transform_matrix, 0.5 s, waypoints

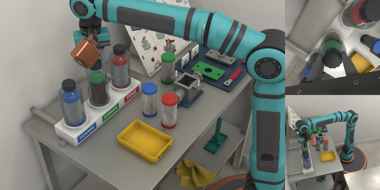R 595 347 1079, 0 0 -100, -40 -92 0, 40. Camera -322 812 1815, 61 -44 -66, -60 -80 -2
matrix: 0.917 -0.398 0.002 0.595 -0.398 -0.917 0.002 0.347 0.001 -0.002 -1.000 1.079; gripper: 0.040

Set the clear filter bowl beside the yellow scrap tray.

matrix: 0.908 -0.419 0.002 0.595 -0.419 -0.908 0.001 0.347 0.002 -0.002 -1.000 1.111; gripper: 0.031
